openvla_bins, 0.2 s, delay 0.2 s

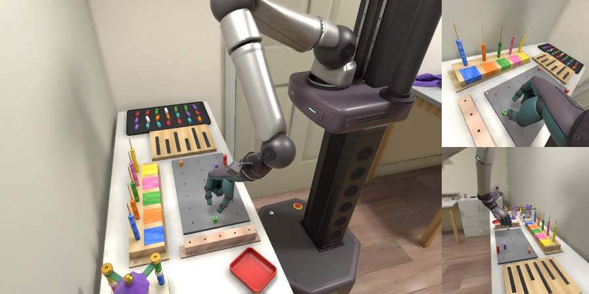R -15 150 746, -24 90 36, -70 -42 58, 11, tips 15 28 124, 15 66 126, 7 43 74, -10 40 66, -21 39 59. Base. Camera 611, -1 -81 -59

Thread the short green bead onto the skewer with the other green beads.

127 131 131 128 128 128 30 128 128 128 128 128 128 128 128 128 128 128 128 128 128 128 128 128 128
